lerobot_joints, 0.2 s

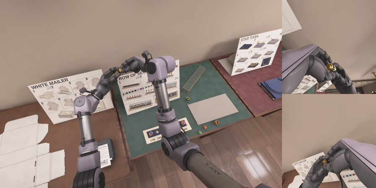R joints 35 -9 94 29 -81 53, 658 -59 379, 6 90 -43, 94 -19 -27, 12, tips 15 34 124, 22 62 125, 5 59 125, -12 44 55, -28 41 51. L joints 29 -9 75 84 -50 38, 658 -31 366, 1 -91 41, -96 11 27, 29, tips 15 -25 125, 22 -69 126, 5 -69 126, -11 -40 66, -27 -38 59. Torso joints 581. Base. Head -17 60. Camera 223 -20 877, 47 -15 -87, -30 -96 0
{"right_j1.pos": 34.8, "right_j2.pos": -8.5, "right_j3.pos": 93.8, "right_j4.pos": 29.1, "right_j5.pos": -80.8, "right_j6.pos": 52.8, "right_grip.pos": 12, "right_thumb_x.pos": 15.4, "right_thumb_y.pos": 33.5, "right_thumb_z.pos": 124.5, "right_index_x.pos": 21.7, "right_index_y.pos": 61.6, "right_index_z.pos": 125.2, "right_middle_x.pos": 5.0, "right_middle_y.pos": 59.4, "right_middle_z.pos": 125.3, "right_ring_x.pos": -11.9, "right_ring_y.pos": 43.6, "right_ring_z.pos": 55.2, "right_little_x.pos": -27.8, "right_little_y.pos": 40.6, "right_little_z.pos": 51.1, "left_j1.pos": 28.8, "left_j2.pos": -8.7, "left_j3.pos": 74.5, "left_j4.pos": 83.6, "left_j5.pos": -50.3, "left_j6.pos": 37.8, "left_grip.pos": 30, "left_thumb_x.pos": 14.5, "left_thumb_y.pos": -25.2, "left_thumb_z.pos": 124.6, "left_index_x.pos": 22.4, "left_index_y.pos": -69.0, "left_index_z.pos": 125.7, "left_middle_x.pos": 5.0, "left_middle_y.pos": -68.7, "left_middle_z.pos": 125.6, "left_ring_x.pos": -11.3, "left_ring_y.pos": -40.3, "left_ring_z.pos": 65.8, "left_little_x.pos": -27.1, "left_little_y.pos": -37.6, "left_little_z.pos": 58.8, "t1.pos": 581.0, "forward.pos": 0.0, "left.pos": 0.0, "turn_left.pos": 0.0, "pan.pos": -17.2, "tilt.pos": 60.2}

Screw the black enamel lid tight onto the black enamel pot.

{"right_j1.pos": 31.2, "right_j2.pos": -3.8, "right_j3.pos": 93.5, "right_j4.pos": 46.0, "right_j5.pos": -67.9, "right_j6.pos": 29.6, "right_grip.pos": 0, "right_thumb_x.pos": 16.9, "right_thumb_y.pos": 43.1, "right_thumb_z.pos": 121.6, "right_index_x.pos": 21.7, "right_index_y.pos": 55.3, "right_index_z.pos": 123.3, "right_middle_x.pos": 5.0, "right_middle_y.pos": 57.0, "right_middle_z.pos": 124.2, "right_ring_x.pos": -11.7, "right_ring_y.pos": 43.7, "right_ring_z.pos": 55.1, "right_little_x.pos": -27.8, "right_little_y.pos": 40.6, "right_little_z.pos": 51.1, "left_j1.pos": 31.1, "left_j2.pos": -8.7, "left_j3.pos": 76.3, "left_j4.pos": 71.7, "left_j5.pos": -59.5, "left_j6.pos": 61.5, "left_grip.pos": 30, "left_thumb_x.pos": 14.6, "left_thumb_y.pos": -25.0, "left_thumb_z.pos": 124.6, "left_index_x.pos": 22.5, "left_index_y.pos": -69.0, "left_index_z.pos": 125.9, "left_middle_x.pos": 5.0, "left_middle_y.pos": -68.8, "left_middle_z.pos": 125.6, "left_ring_x.pos": -11.4, "left_ring_y.pos": -40.3, "left_ring_z.pos": 66.1, "left_little_x.pos": -27.0, "left_little_y.pos": -37.6, "left_little_z.pos": 59.4, "t1.pos": 581.1, "forward.pos": 0.0, "left.pos": -0.1, "turn_left.pos": 0.0, "pan.pos": -17.2, "tilt.pos": 60.2}
